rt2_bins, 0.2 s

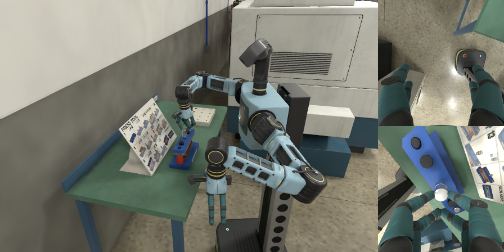R 394 -142 1041, -6 -8 -100, 71 -71 2, 19, tips 19 -17 130, 19 18 131, -19 6 127, -19 -5 127. L 299 481 1080, 0 0 -100, 0 -100 0, 112, tips 19 66 131, 19 -66 131, -19 -66 131, -19 66 131. Base. Camera 379 1137 1738, 0 -88 -47, -100 1 -3

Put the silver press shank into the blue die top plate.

0 128 128 122 128 128 128 246 128 128 128 128 128 128 128 128 128 128 128 128 128 128 128 128 128 128 0 128 128 128 128 128 128 128 128 128 128 128 128 128 128 128
